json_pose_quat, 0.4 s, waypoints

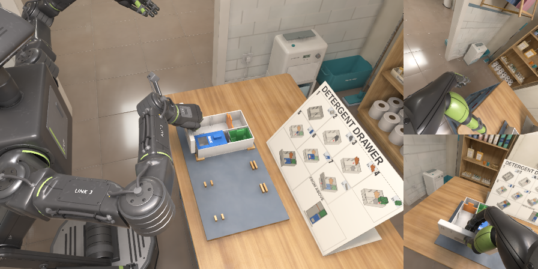R 466 8 147, -1 38 -93, 100 0 0, 10, tips 15 33 124, 23 58 125, 7 59 125, -10 43 56, -22 42 51. L 430 431 308, 62 -59 -52, -43 -80 40, 96, tips 15 12 123, 21 -106 124, 4 -106 125, -13 -107 122, -28 -104 102. Base. Camera 348 -645 892, 16 61 -78, 97 -25 0
{"right": {"position": [0.466, 0.008, 0.147], "rotation": [0.137, -0.694, -0.694, -0.134], "gripper": 0.010, "thumb": [0.015, 0.033, 0.124], "index": [0.023, 0.058, 0.125], "middle": [0.007, 0.059, 0.125], "ring": [-0.010, 0.043, 0.056], "little": [-0.022, 0.042, 0.051]}, "left": {"position": [0.430, 0.431, 0.308], "rotation": [0.289, 0.863, -0.119, 0.396], "gripper": 0.096, "thumb": [0.015, 0.012, 0.123], "index": [0.021, -0.106, 0.124], "middle": [0.004, -0.106, 0.125], "ring": [-0.013, -0.107, 0.122], "little": [-0.028, -0.104, 0.102]}, "base": [0.000, 0.000, 0.000]}

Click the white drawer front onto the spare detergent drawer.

{"right": {"position": [0.468, 0.010, 0.143], "rotation": [0.133, -0.693, -0.695, -0.135], "gripper": 0.000, "thumb": [0.017, 0.049, 0.119], "index": [0.023, 0.051, 0.123], "middle": [0.006, 0.051, 0.121], "ring": [-0.010, 0.042, 0.056], "little": [-0.021, 0.041, 0.051]}, "left": {"position": [0.431, 0.431, 0.307], "rotation": [0.287, 0.864, -0.119, 0.397]}}
